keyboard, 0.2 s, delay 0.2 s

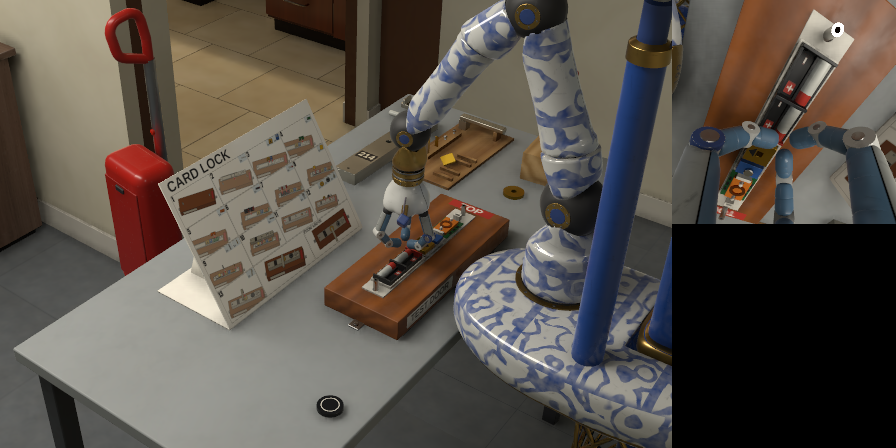R 136 1063 1491, 0 100 1, -79 0 62, 14, tips 0 -15 133, 13 7 132, -13 8 132. Base. Camera 1151, 0 56 83, 100 0 0

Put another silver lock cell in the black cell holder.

> w1 B -6 -18 0.2
